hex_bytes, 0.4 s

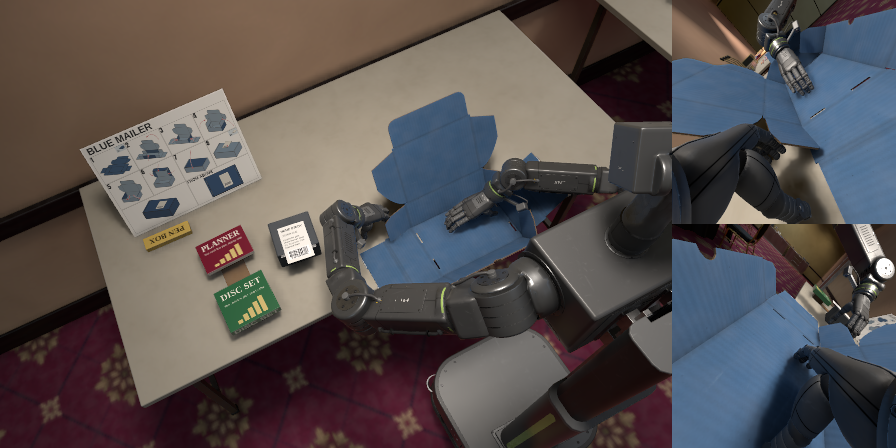R 276 1355 757, -2 100 0, -94 -2 -34, 81, tips 13 -32 88, 17 110 90, 5 112 90, -10 111 88, -26 104 71. L -2 1308 727, 5 100 5, -79 7 -61, 62, tips 13 -2 105, 16 -78 105, 3 -77 105, -11 -77 102, -24 -78 90. Base. Camera 2112, -8 87 49, 100 9 0

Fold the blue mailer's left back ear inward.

8008008008008008000007FA80D80A8008008007F37E580E80080080080080080093661174B8DC81791A3BD80080080080E8047FA800800800800800800800800800800800800
